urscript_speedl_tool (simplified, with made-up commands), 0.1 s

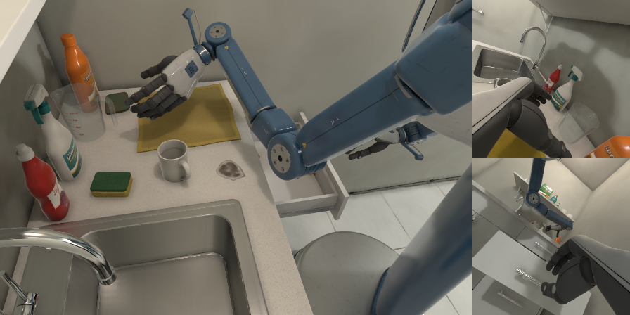R 484 901 929, -79 60 -14, -59 -80 -11, 30, tips 21 41 177, 30 92 178, 6 92 178, -18 93 173, -39 95 156. L -267 545 816, -88 47 3, 4 0 100, 132, tips 21 10 177, 30 -143 178, 6 -143 178, -18 -144 173, -39 -143 148. Camera 989, 2 71 70, 100 -3 0

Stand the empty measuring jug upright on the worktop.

halt
